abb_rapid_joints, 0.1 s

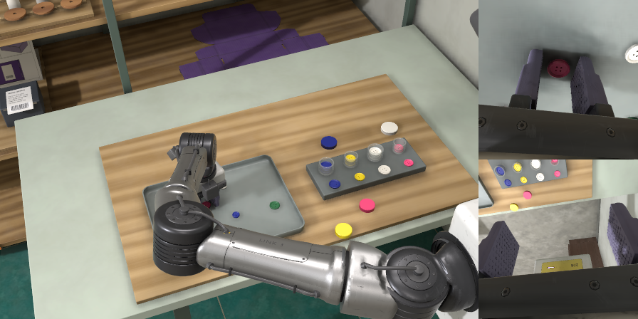R joints 128 7 -101 47 122 -111 42, 581 -75 1285, 0 0 -100, 0 -100 0, 94. L joints 99 60 -117 87 96 -72 37, 543 445 851, 0 0 -100, 22 -98 0, 32. Torso joints 243. Base. Camera -402 622 1949, 68 -19 -71, -32 -95 -5
T_ROB_R: MoveAbsJ [127.6,7.5,-101.2,46.7,121.9,-111.1,41.6], vmax, fine, tool0;
T_ROB_R: g_MoveTo 94.0;
T_ROB_L: MoveAbsJ [99.4,60.4,-116.5,87.1,95.8,-72.1,37.4], vmax, fine, tool0;
T_ROB_L: g_MoveTo 32.4;
Set_torso [243.4];
Set_base [0.0,0.0,0.0];

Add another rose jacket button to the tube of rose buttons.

T_ROB_L: g_MoveTo 0.4;
Set_base [0.1,0.0,0.0];
